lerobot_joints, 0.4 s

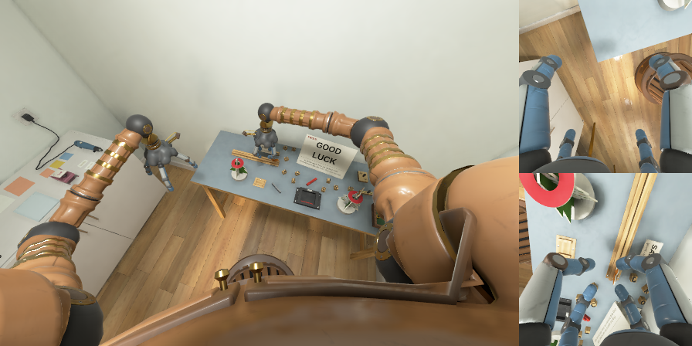R joints 36 70 -100 82 71 -78 110, 736 -167 142, 0 0 -100, 50 -86 -1, 59, tips 0 -39 178, 40 0 178, 0 40 178, -38 0 178. L joints 59 55 -82 101 56 -103 126, 661 323 215, 0 0 -100, 0 -100 0, 195, tips 0 110 179, 110 0 179, 0 -110 179, -110 0 179. Torso joints 527. Camera 107 -12 938, 52 -10 -84, -19 -98 0
{"right_j1.pos": 35.7, "right_j2.pos": 69.9, "right_j3.pos": -99.5, "right_j4.pos": 82.1, "right_j5.pos": 71.1, "right_j6.pos": -78.1, "right_j7.pos": 109.7, "right_grip.pos": 30, "right_thumb_x.pos": 0.0, "right_thumb_y.pos": -39.3, "right_thumb_z.pos": 177.9, "right_index_x.pos": 39.7, "right_index_y.pos": -0.4, "right_index_z.pos": 177.8, "right_middle_x.pos": 0.4, "right_middle_y.pos": 39.5, "right_middle_z.pos": 177.9, "right_ring_x.pos": -38.2, "right_ring_y.pos": 0.1, "right_ring_z.pos": 177.6, "left_j1.pos": 58.9, "left_j2.pos": 54.8, "left_j3.pos": -82.3, "left_j4.pos": 101.4, "left_j5.pos": 56.0, "left_j6.pos": -102.6, "left_j7.pos": 126.2, "left_grip.pos": 100, "left_thumb_x.pos": 0.0, "left_thumb_y.pos": 109.7, "left_thumb_z.pos": 178.8, "left_index_x.pos": 109.8, "left_index_y.pos": 0.0, "left_index_z.pos": 178.8, "left_middle_x.pos": 0.0, "left_middle_y.pos": -109.8, "left_middle_z.pos": 178.8, "left_ring_x.pos": -109.8, "left_ring_y.pos": 0.0, "left_ring_z.pos": 178.8, "t1.pos": 527.3}

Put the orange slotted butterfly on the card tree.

{"right_j1.pos": 39.4, "right_j2.pos": 67.2, "right_j3.pos": -99.4, "right_j4.pos": 77.6, "right_j5.pos": 68.8, "right_j6.pos": -76.5, "right_j7.pos": 114.6, "right_grip.pos": 31, "right_thumb_x.pos": 0.0, "right_thumb_y.pos": -40.0, "right_thumb_z.pos": 178.3, "right_index_x.pos": 40.6, "right_index_y.pos": -0.2, "right_index_z.pos": 178.7, "right_middle_x.pos": 0.1, "right_middle_y.pos": 40.5, "right_middle_z.pos": 178.8, "right_ring_x.pos": -41.0, "right_ring_y.pos": 0.0, "right_ring_z.pos": 178.6, "left_j1.pos": 58.8, "left_j2.pos": 54.8, "left_j3.pos": -82.3, "left_j4.pos": 101.4, "left_j5.pos": 56.1, "left_j6.pos": -102.7, "left_j7.pos": 126.2, "left_grip.pos": 100, "left_thumb_x.pos": 0.0, "left_thumb_y.pos": 109.7, "left_thumb_z.pos": 178.8, "left_index_x.pos": 109.8, "left_index_y.pos": 0.0, "left_index_z.pos": 178.8, "left_middle_x.pos": 0.0, "left_middle_y.pos": -109.8, "left_middle_z.pos": 178.8, "left_ring_x.pos": -109.8, "left_ring_y.pos": 0.0, "left_ring_z.pos": 178.8, "t1.pos": 526.5}
